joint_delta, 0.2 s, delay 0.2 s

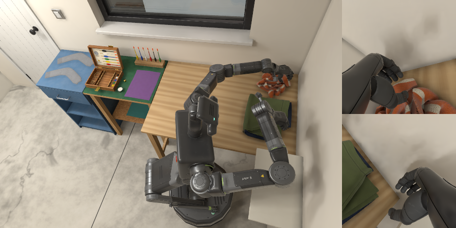R joints 110 5 -84 100 68 -95 90, 443 92 243, 1 0 -100, 100 5 1, 44, tips 14 18 124, 21 76 126, 4 76 125, -13 77 122, -28 78 110. L joints 64 59 -53 67 62 -41 12, 652 505 85, 26 3 -97, -96 -9 -26, 30, tips 15 -24 124, 21 -69 125, 4 -69 125, -12 -70 122, -28 -72 109. Torso joints 248. Base. Camera 42 -530 1401, -11 55 -83, 99 -3 -15

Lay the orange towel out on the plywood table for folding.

R500500500500500500500501t500500500i500500500m500500500r500500500l500500500 L493468501431525533446499t500500500i500500500m500500500r500500500l500500500 B500500500
